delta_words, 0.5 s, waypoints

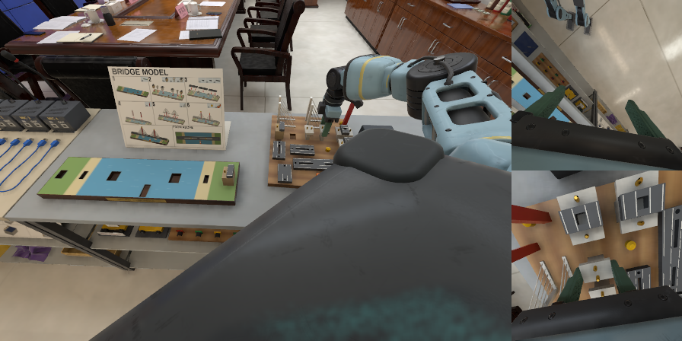R 277 520 637, 0 100 -1, -9 -1 -100, 49. L -418 207 -33, 0 100 0, -79 0 -62, 110. Base. Head -38 51. Camera 1388, 0 78 63, 100 0 0

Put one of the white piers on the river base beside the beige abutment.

R left 37 up 72 near 18 close 10 L right 0 B500500500
